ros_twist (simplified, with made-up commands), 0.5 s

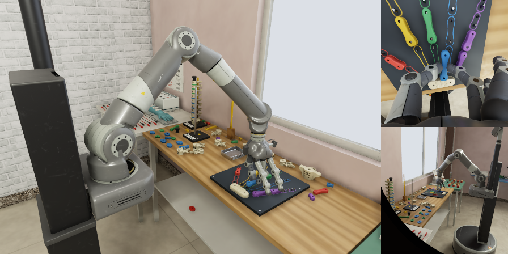R 604 -127 62, -2 -9 -100, -20 -97 10, 8, tips 0 -16 176, 30 113 166, 0 15 178, -30 113 166. Base. Camera -127 -684 644, 53 76 -37, 82 -58 0

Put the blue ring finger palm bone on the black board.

twist: {linear: {x: -0.001, y: -0.023, z: -0.013}, angular: {x: 0.01, y: 0.00, z: 0.01}}
gripper: {position: 0.000}
thumb: {thumb_x: 0.000, thumb_y: 0.000, thumb_z: 0.000}
index: {index_x: 0.000, index_y: 0.000, index_z: 0.000}
middle: {middle_x: 0.000, middle_y: 0.000, middle_z: 0.000}
ring: {ring_x: 0.000, ring_y: 0.000, ring_z: 0.000}
cmd_vel: {linear: {x: 0.000, y: 0.000}, angular: {z: 0.000}}
